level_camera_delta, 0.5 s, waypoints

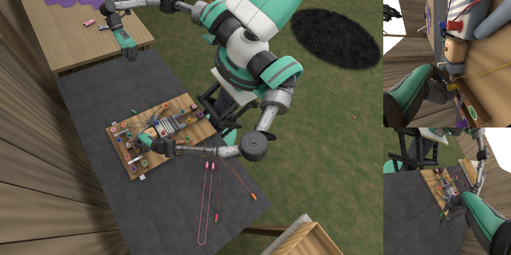R -233 704 749, -11 98 -17, 83 0 -56, 11, tips 22 31 124, 21 63 126, 5 50 120, -9 33 67, -20 34 60. L -160 876 327, -66 70 -27, 38 0 -92, 10, tips 23 -29 125, 22 -63 127, 5 -45 117, -9 -33 67, -20 -34 60. Base. Camera 928, 11 88 46, 99 -12 0

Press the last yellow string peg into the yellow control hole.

R499500499500499500501t500500500i500500500m500500500r500500500l501500500 L502510500500501499501t500501499i500500499m500498502r500500501l501500500 B500500500
